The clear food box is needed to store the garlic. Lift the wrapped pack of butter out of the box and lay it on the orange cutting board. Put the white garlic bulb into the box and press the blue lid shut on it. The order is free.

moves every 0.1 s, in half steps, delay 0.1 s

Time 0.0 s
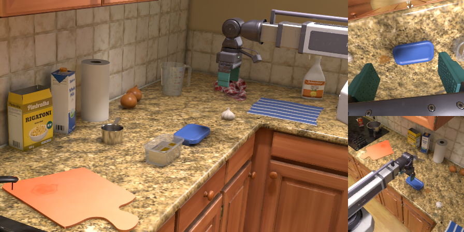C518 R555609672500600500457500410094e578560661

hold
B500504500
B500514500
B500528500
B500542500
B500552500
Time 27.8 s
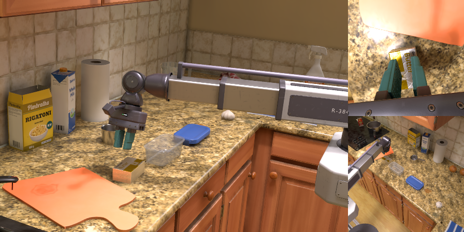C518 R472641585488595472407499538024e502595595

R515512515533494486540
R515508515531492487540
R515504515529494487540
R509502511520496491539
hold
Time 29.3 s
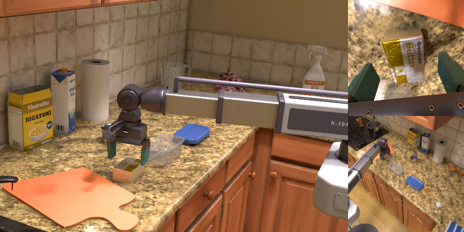C518 R475653589500600500405500532094e500603586

R500560500e500546500
R500552500e500548500
R500538500e500538500
hold
hold
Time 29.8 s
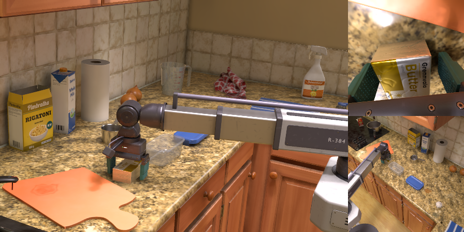C518 R475664589500600500405500532094e500615586

hold
R500500500500500500460
R500500500500500500460
R500500500500500500460
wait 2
R500500500500500500460
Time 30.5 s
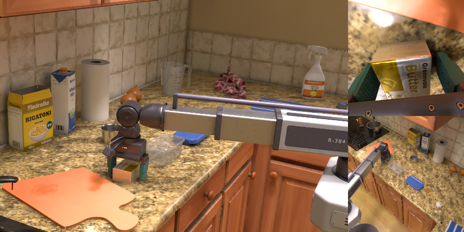C518 R475664589500600500405500532085e500615586

R500500500500500500460
R500500500500500500460
R500500500500500500490
R500500500500500500490
R500500500500500500490
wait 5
R500496500
R500484500e500484500
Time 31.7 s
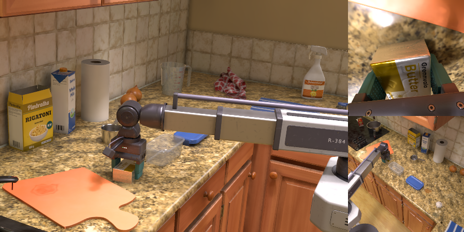C518 R475664589500600500405500532062e500615586

R500468500e500468500
R500460500e500460500
R500462500e500464500
hold
hold
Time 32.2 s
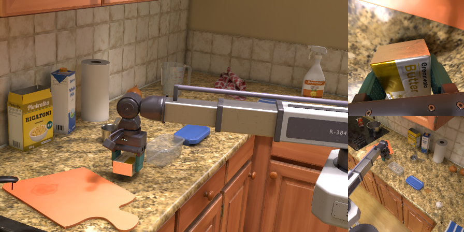C518 R475657589500600500405500532062e500608586

hold
hold
hold
R477498466
R452498434
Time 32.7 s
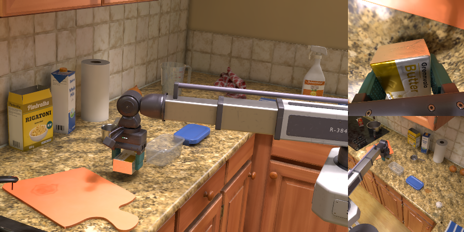C518 R475656589500600500405500532062e500608586

R440500415
R440500417
R442500416
R440500415
R440500415
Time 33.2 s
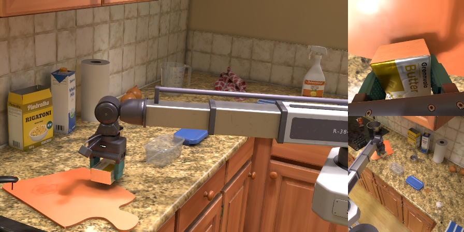C518 R461656568500600500405500532062e487607570

R445500423
R465500450
hold
R499500498
hold
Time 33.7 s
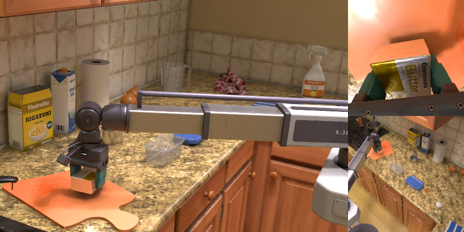C518 R451656555500600500405500532062e476607557

hold
R501506502e501506502
R501516502e501518502
R500530500e500532500
R500532500e500534500
R500524500e502524499
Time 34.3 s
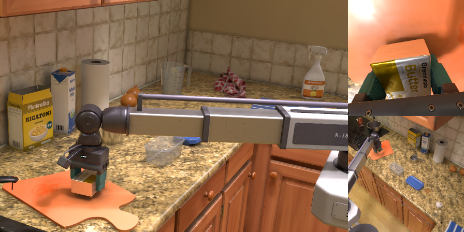C518 R451659556500600500405500532062e476610557

hold
hold
R500500500
hold
hold
R500502500500500500518
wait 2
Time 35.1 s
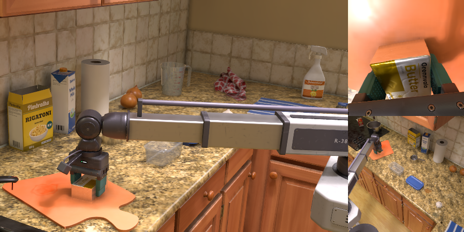C518 R451662555500600500405500532062e476613557

hold
hold
hold
hold
hold
R500498500
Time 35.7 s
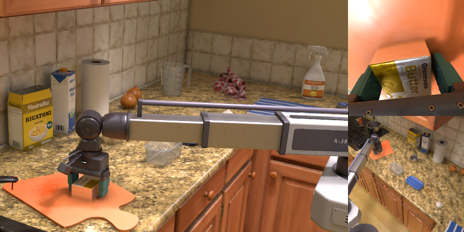C518 R452662555500600500405500532080e477614557

R500488500e500488500
R500474500e500474500
R500456500e500460500
R500444500e500454500
R500438500e500452500
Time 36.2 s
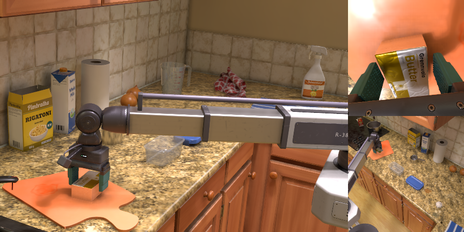C518 R451658555500600500405500532080e477609557

R500438500e500452500
R500438500e500452500
R500446500e500452500
R500460500e500460500
hold
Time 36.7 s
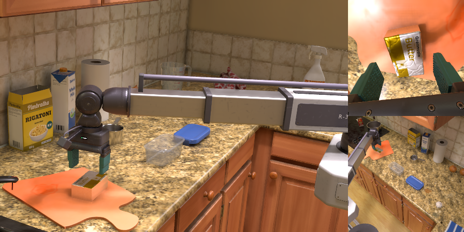C518 R451645555500600500405500532080e476596557

hold
hold
R523502538500492500500
R548500577500482500500
R562500600500478500500
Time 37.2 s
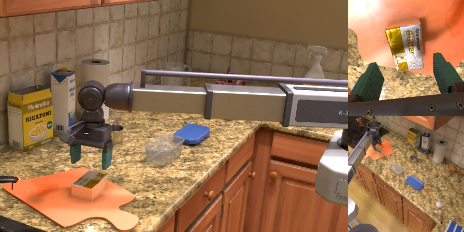C518 R454643560500600500404500529080e478594559

R562500600500478500500
R561500598500480500500
R561500598500480500500
R561500598502478499500
R560500598502478499500
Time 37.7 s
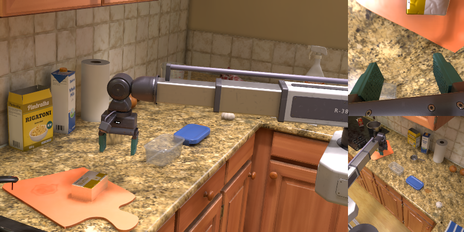C518 R470643585499600499401500510080e494594581

R560500598502478499500
R561500598500478500500
R561500596500480500500
R561500598502480499500
R560500600502478499500
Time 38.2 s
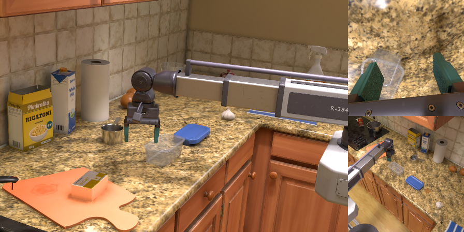C518 R484643607499600499400499492080e508594601

R562500600501478497500
R560500598499480498500
R559500597500480500500
R560500598502478499500
R561500598502478499500
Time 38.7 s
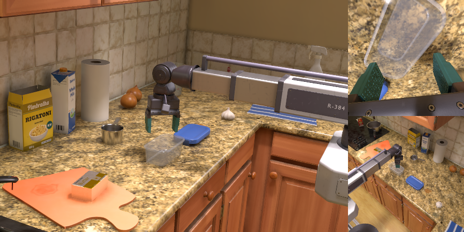C518 R501643635499600499404499472080e522594622

R562500600502478499500
R561500598502480499500
R560500598502480499500
R560500598500480500500
R560500598500478500500
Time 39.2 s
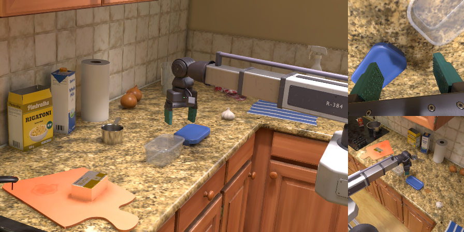C518 R515643657500600500410500456080e535594643

R560500598502478499500
R560500598502478499500
R560500598502480499500
R562500600502480499500
R560500598502478499500
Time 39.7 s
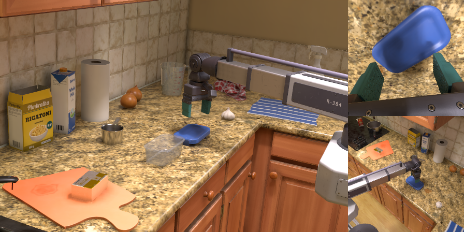C518 R532643685500600500421499438080e548594664

R559500597500478500500
R560500598500478500500
R560500598502480499500
R560500600502480499500
R560500598502480499500
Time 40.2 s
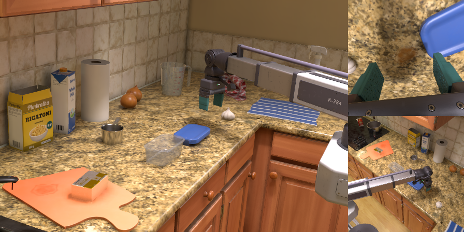C518 R546643707499600499433499425080e560594687

R562500600502478499500
R561500598502478499500
R560500598500478500500
R560500598500480500500
R557500591502480499500
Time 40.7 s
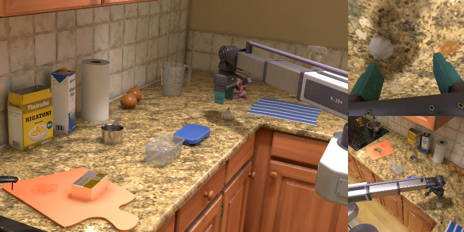C518 R563643734499600499450499413080e572594710

R537500560
R515500524
hold
R499500498499500498500
hold
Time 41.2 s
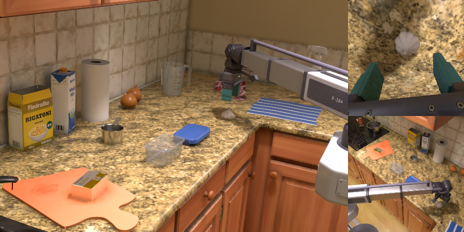C518 R569643745500600500457500410080e579594721

R497500499500500500500
hold
hold
R500510500e500510500
R500524500e500524500
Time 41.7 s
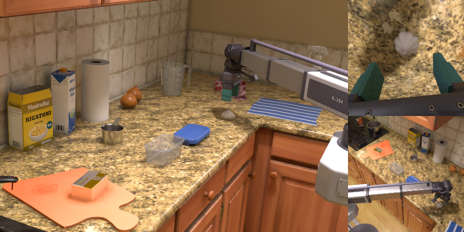C518 R569643745500600500457500410080e578594721

R500542500e500538500
R500554500e500546500
R500564500e500548500
R500560500e500548500
R500560500e500548500
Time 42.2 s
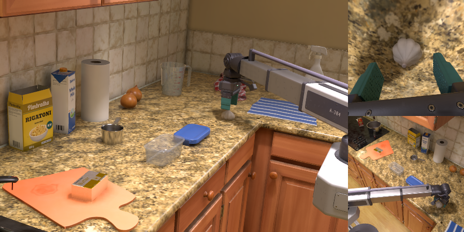C518 R569653745500600500457500410080e578603721

R500558500e500546500
R500548500e500546500
R500532500e500532500
hold
hold
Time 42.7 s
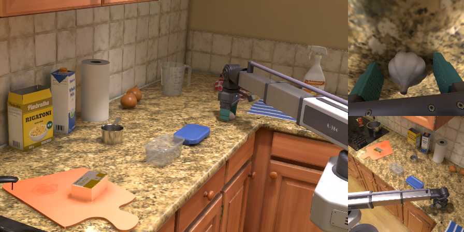C518 R569664745500600500457500410080e578615721

hold
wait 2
R499500498
R497500497500500500492
hold
hold
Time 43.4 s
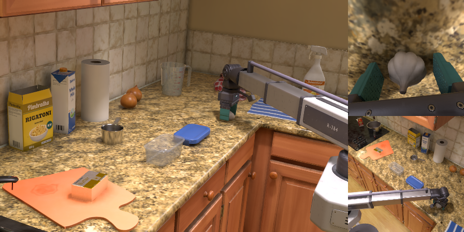C518 R569663744500600500457500410080e578615721

hold
hold
R500500500500500500492
hold
R500500500500500500492
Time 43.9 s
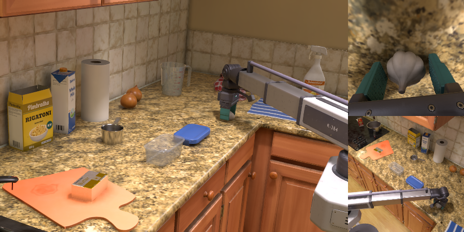C518 R568663744500600500457500410064e578615721

hold
R500500500500500500492
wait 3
R500500500500500500492
hold
hold
R500496500
R500484500e500484500
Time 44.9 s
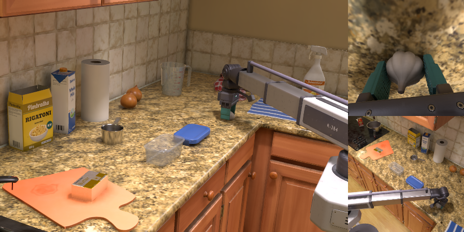C518 R568663744500600500457500410053e578615721

R500468500e500468500
R500452500e500458500
R500440500e500452500
R500438500e500452500
R500438500e500452500
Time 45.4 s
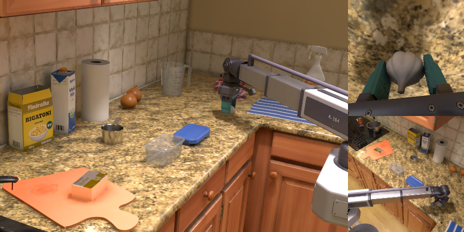C518 R568655744500600500457500410053e578607721

R500440500e500452500
R500446500e500454500
R500460500e500460500
hold
hold
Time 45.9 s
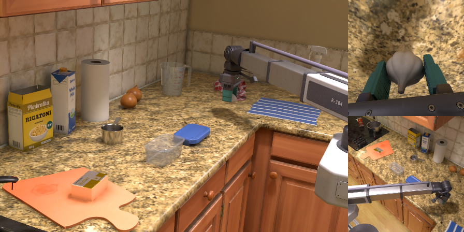C518 R568644744500600500457500410053e578595721

hold
hold
hold
R476500458
R454500418
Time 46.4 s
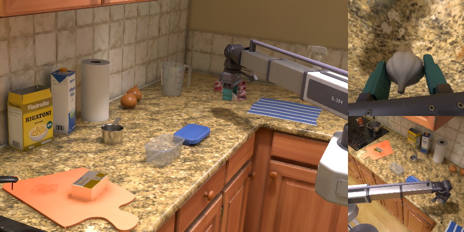C518 R568643744500600500457500410053e578594721

R441498393
R442500394
R440500395
R441500397
R440500395
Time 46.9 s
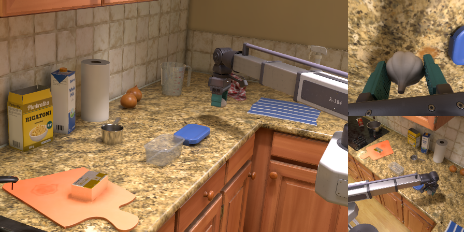C518 R553643718500600500457500410053e567594699

R442500394
R442500396
R441500397
R441500397
R441500397
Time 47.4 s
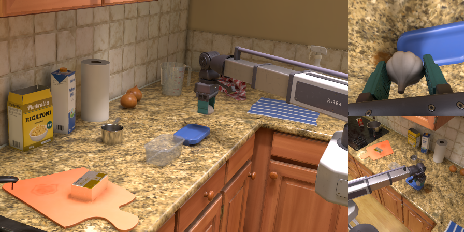C518 R540643694500600501457501410053e556594674

R440500395
R440500395
R441500397
R441500397
R440500395
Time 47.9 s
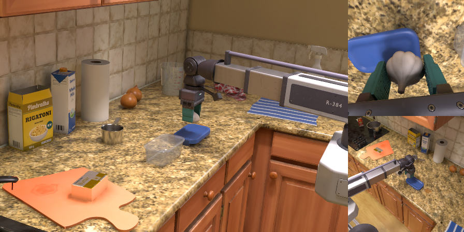C518 R524643665500600501457501410053e544594651

R441500397
R441500397
R440500395
R441500397
R444500404
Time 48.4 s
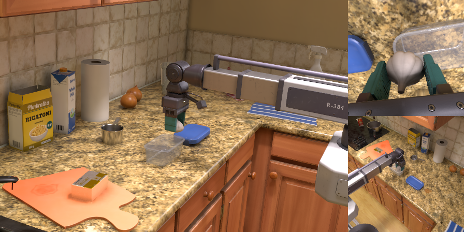C518 R509643639500600501457501410053e532594629

R462500438
R484500474
hold
hold
hold
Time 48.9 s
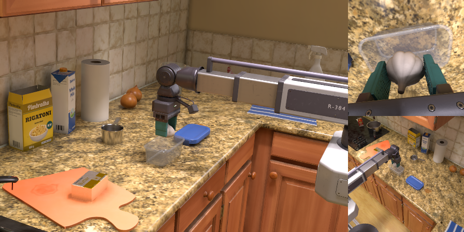C518 R503643628500600500457500410053e526594618

R500502500
R500510500e500510500
R500524500e500524500
R500542500e500538500
R500556500e500546500
R500562500e500550500
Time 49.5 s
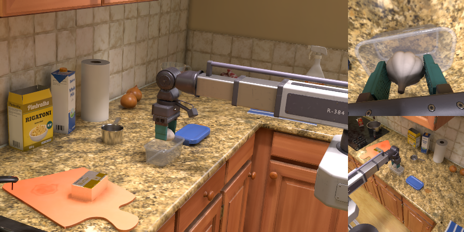C518 R503647628500600500457500410053e526598618

R500562500e498548501
R500560500e500548500
R500554500e500546500
R500542500e500542500
hold
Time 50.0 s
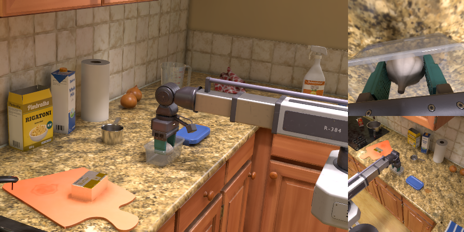C518 R503660628500600500457500410053e526611618

hold
hold
hold
R500500500
R500500500500500500513
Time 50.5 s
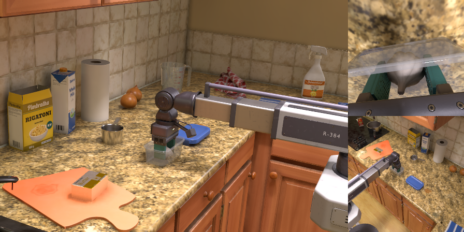C518 R503662628500600500457500410053e526614618

hold
R500500500
hold
hold
hold
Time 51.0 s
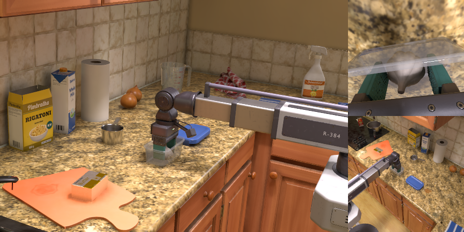C518 R503662628500600500457500410066e526614618

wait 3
R500490500e500490500
R500474500e500474500
R500456500e500460500
R500444500e500452500
R500438500e500452500
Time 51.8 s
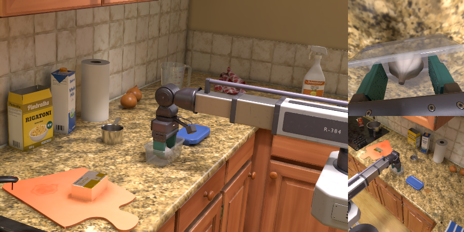C518 R503658628500600500457500410066e526609618

R500440500e500452500
R500440500e500452500
R500446500e500452500
R500460500e500460500
hold
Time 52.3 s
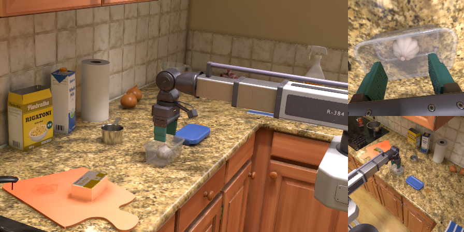C518 R503645628500600500457500410066e526597618

hold
hold
R509500520500516500472
R518500538500530500500
R523500549500540500500
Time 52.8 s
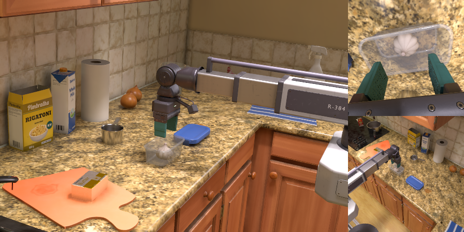C518 R503643629500600500454500411066e526594619

R523500549500540500500
R523500549500540500500
R524500551500540500500
R524500551500540500500
R523500549502540499500
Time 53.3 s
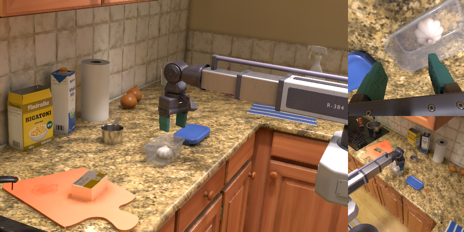C518 R509643642500600500426499433066e531594630

R523500549502540499500
R522500547500540500500
R523500549500540500500
R523500549500540500500
R523500549500540500500
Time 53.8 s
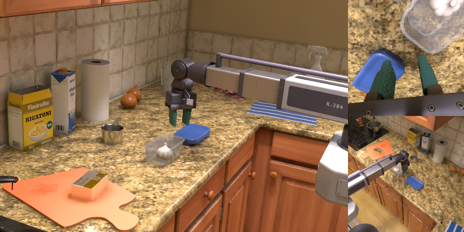C518 R515643654500600500407500463038e536594640

R523500549500540500500
R525500548502540499500
R523500549502540499500
R522500547500540500500
R523500549500540500500
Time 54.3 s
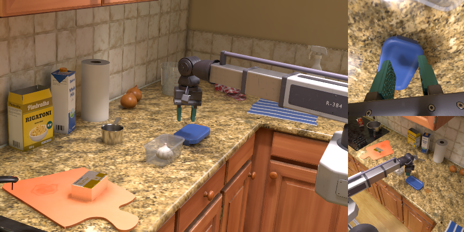C518 R521643666500600500400500498038e540594650

R523500549500540500500
R523500549500540500500
R523500549500540500500
R522500545502536499500
R514500529502524499500
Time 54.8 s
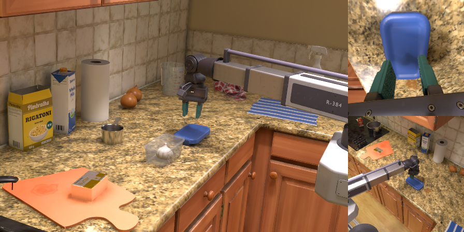C518 R527643679500600500405500533038e545594661

hold
R501500502
hold
hold
R500504500
R500516500e500518500
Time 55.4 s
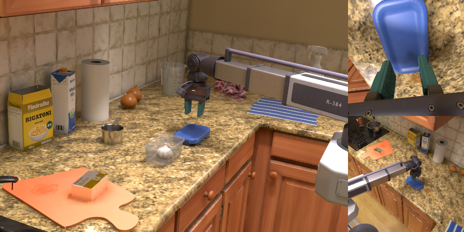C518 R528643683500600500409500542038e546594665

R500536500e500532500
R500552500e500546500
R500560500e500550500
R500560500e500548500
R500558500e500548500
